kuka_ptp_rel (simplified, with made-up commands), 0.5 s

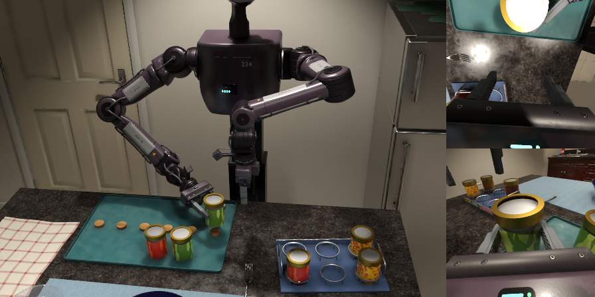R joints 35 57 -102 109 35 5 -136, 414 -55 101, 63 75 -21, 76 -65 0, 63. L joints 100 23 -109 109 -73 4 85, 410 53 180, 0 0 -100, -100 0 0, 82. Torso joints 918. Base. Camera 1720 225 1101, -85 -16 -49, -16 99 -4

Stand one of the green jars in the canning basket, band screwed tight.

R: PTP_REL {A1 -1.38, A2 -7.08, A3 0.01, A4 0.03, A5 1.15, A6 -5.97, A7 -3.90}
R: GRIP(50.5)
L: PTP_REL {A1 3.53, A2 -9.76, A3 -1.93, A4 -3.16, A5 3.45, A6 3.93, A7 36.55}
SET_torso({t1 0.8})
